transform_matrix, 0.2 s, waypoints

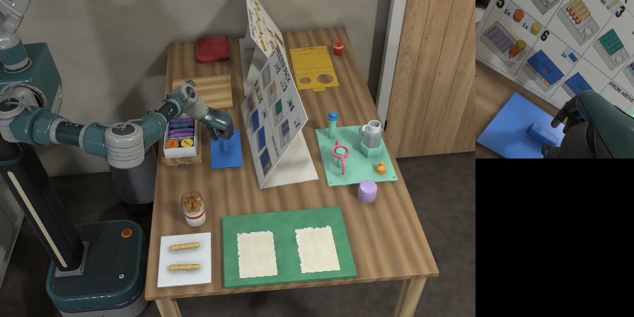R 614 0 864, 0 1 -100, 100 -1 0, 14, tips 15 26 124, 15 67 125, 6 43 74, -10 41 66, -21 39 60. Base. Camera 685 -1245 1995, -2 71 -71, 99 -6 -8
matrix: 0.011 1.000 -0.005 0.614 1.000 -0.011 0.012 0.000 0.012 -0.005 -1.000 0.864; gripper: 0.014; thumb: 0.015 0.026 0.124; index: 0.015 0.067 0.125; middle: 0.006 0.043 0.074; ring: -0.010 0.041 0.066; little: -0.021 0.039 0.060
base: 0.000 0.000 0.000

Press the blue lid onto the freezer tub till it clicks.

matrix: 0.009 1.000 0.002 0.621 1.000 -0.009 0.013 -0.001 0.013 0.002 -1.000 0.858; gripper: 0.015; thumb: 0.014 0.025 0.124
